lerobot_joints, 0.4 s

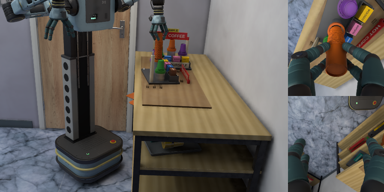R joints -49 80 75 124 99 -115 -63, 319 -412 308, 0 0 -100, 0 100 0, 112, tips 19 -66 131, 19 66 131, -19 66 131, -19 -66 131. L joints -46 139 49 110 -68 66 132, 476 172 258, 14 -3 -99, 21 98 0, 21, tips 19 19 131, 19 -18 131, -19 -19 131, -19 20 131. Torso joints 777. Base. Camera 1597 -1224 619, -61 70 -39, 74 67 6
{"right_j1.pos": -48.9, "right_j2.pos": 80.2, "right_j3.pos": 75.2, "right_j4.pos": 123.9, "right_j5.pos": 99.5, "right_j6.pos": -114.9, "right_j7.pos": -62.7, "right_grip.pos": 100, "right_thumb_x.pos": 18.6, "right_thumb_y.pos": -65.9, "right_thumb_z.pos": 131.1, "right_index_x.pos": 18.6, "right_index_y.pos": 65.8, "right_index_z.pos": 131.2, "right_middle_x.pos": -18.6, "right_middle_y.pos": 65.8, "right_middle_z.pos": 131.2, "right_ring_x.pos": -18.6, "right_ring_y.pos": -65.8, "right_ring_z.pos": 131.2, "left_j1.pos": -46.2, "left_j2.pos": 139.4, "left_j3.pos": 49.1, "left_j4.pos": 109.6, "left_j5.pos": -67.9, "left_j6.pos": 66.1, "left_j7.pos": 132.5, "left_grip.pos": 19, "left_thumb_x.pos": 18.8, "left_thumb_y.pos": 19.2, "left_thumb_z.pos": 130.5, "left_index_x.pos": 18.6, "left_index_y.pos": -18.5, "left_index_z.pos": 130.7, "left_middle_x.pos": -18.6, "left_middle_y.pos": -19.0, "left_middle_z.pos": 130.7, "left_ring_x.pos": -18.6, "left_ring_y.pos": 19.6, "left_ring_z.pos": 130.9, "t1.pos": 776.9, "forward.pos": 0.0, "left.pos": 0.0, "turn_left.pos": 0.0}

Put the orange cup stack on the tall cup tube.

{"right_j1.pos": -48.9, "right_j2.pos": 80.2, "right_j3.pos": 75.2, "right_j4.pos": 123.9, "right_j5.pos": 99.5, "right_j6.pos": -114.9, "right_j7.pos": -62.7, "right_grip.pos": 100, "right_thumb_x.pos": 18.6, "right_thumb_y.pos": -65.8, "right_thumb_z.pos": 131.2, "right_index_x.pos": 18.6, "right_index_y.pos": 65.7, "right_index_z.pos": 131.2, "right_middle_x.pos": -18.6, "right_middle_y.pos": 65.7, "right_middle_z.pos": 131.2, "right_ring_x.pos": -18.6, "right_ring_y.pos": -65.7, "right_ring_z.pos": 131.2, "left_j1.pos": -49.1, "left_j2.pos": 140.3, "left_j3.pos": 46.5, "left_j4.pos": 110.5, "left_j5.pos": -71.1, "left_j6.pos": 61.4, "left_j7.pos": 134.2, "left_grip.pos": 6, "left_thumb_x.pos": 18.5, "left_thumb_y.pos": 12.8, "left_thumb_z.pos": 128.6, "left_index_x.pos": 18.6, "left_index_y.pos": -7.1, "left_index_z.pos": 126.8, "left_middle_x.pos": -18.6, "left_middle_y.pos": -6.1, "left_middle_z.pos": 126.5, "left_ring_x.pos": -18.6, "left_ring_y.pos": 6.5, "left_ring_z.pos": 126.6, "t1.pos": 776.9, "forward.pos": 0.1, "left.pos": -0.1, "turn_left.pos": 0.0}
